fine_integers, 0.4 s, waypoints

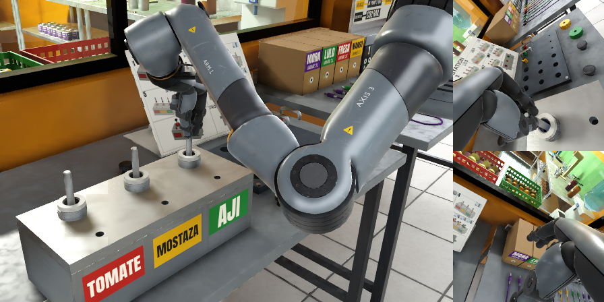R 432 -396 466, -1 0 -100, 90 -43 -1, 96, tips 17 -13 122, 29 106 123, 6 107 125, -18 107 121. L 458 274 199, 4 -4 -100, -22 97 -5, 1, tips 17 -37 123, 24 -52 124, 6 -57 124, -14 -43 56. Base. Camera -67 907 543, 51 -74 -43, -82 -58 3
43167,-39613,46600,-26491,-16776,60,9600,1686,-1271,12193,2906,10597,12349,560,10702,12461,-1797,10682,12107,45772,27384,19869,-3426,30833,-644,116,1653,-3709,12284,2397,-5250,12436,560,-5700,12441,-1360,-4321,5601,0,0,0

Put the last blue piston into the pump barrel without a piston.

43164,-39618,46601,-26491,-16776,59,9600,1682,-1267,12195,2905,10594,12351,560,10697,12462,-1797,10676,12109,45758,27390,19903,-3424,30832,-639,535,1639,-3468,12305,2399,-5521,12444,560,-5873,12451,-1349,-4325,5593,-2,6,-1
